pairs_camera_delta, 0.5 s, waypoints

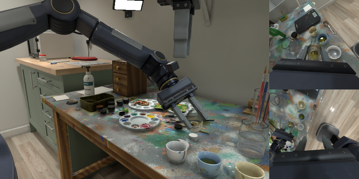R 85 -71 337, 0 97 25, -34 24 -91, 54. L 173 88 534, 50 77 -39, -87 47 -17, 43. Camera 327, -1 -97 -25

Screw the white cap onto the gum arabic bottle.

R: position x=+84 y=+8 z=+134 rotation rx=-0.4 ry=-28.4 rz=-7.4 | L: position x=-61 y=-17 z=+72 rotation rx=-31.4 ry=-11.4 rz=+5.5 grip=-10
